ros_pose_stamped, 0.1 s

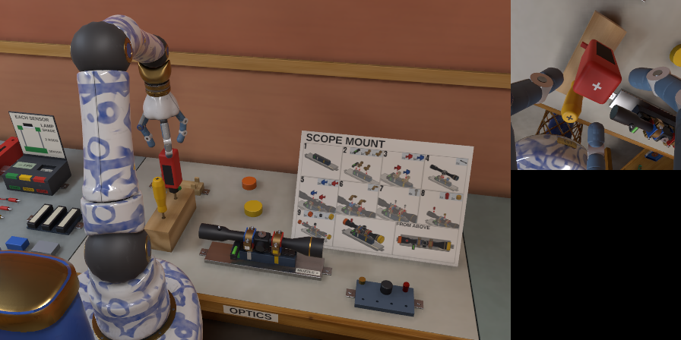R 507 93 250, 0 0 -100, -3 -100 0, 67, tips 0 -41 147, 36 21 147, -36 21 147. Base. Camera -491 -384 915, 80 19 -57, 22 -98 -3
pose: {position: {x: 0.5070, y: 0.0927, z: 0.2499}, orientation: {x: -1.000, y: 0.017, z: -0.002, w: 0.001}}
gripper: {position: 0.0672}
thumb: {thumb_x: 0.0000, thumb_y: -0.0414, thumb_z: 0.1471}
index: {index_x: 0.0359, index_y: 0.0212, index_z: 0.1471}
middle: {middle_x: -0.0359, middle_y: 0.0211, middle_z: 0.1469}
base: {forward: 0.0000, left: 0.0000, turn_left: 0.000}

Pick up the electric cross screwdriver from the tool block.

pose: {position: {x: 0.5068, y: 0.0920, z: 0.2500}, orientation: {x: -1.000, y: 0.017, z: -0.003, w: 0.002}}
gripper: {position: 0.0675}
thumb: {thumb_x: 0.0000, thumb_y: -0.0410, thumb_z: 0.1470}
index: {index_x: 0.0362, index_y: 0.0215, index_z: 0.1471}
middle: {middle_x: -0.0363, middle_y: 0.0205, middle_z: 0.1468}
base: {forward: 0.0002, left: -0.0001, turn_left: 0.000}
